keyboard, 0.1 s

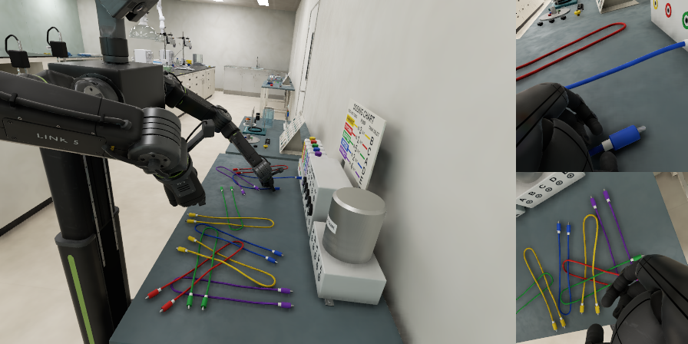R -114 265 509, -19 32 93, 41 88 -22, 11, tips 14 23 91, 15 56 92, 5 37 62, -8 34 55, -18 33 50. L 133 623 1191, 44 89 8, 17 0 -99, 10, tips 14 -23 91, 15 -56 91, 5 -37 62, -8 -34 55, -18 -33 50. Base. Camera 628, 4 41 91, 100 -9 0

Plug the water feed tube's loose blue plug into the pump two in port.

L> f1 x6 thumb 1 -3 -1 index 1 3 -2 middle 0 0 -2 little 0 0 -1
